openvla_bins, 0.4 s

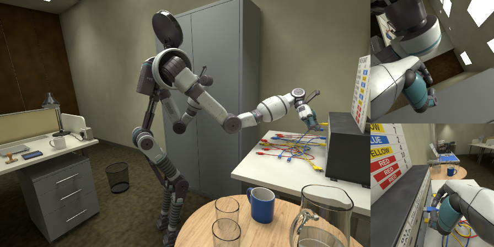R 729 40 997, 46 86 -21, -71 22 -67, 1, tips 22 43 133, 28 72 136, 9 56 78. L -6 -419 1565, -25 -39 89, 97 -13 21, 7, tips 24 -39 133, 26 -78 136, 9 -54 93. Base. Camera 1251, -7 -97 -24

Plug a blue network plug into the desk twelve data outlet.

134 128 122 135 129 138 0 127 128 128 128 128 128 128 128 128 128 128 128 128 128 128 14 128 128 128 128 128 128 128 128 128 128 128 128
